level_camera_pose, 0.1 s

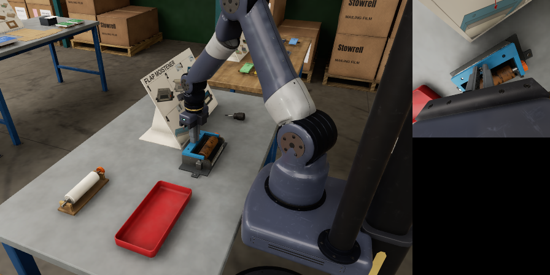R -37 616 951, 0 100 1, 59 -1 81, 10. Base. Camera 684, 1 54 84, 100 -1 0
R491654488500600501559499581010 B500500500

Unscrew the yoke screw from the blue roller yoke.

R491654488500600501557499582000
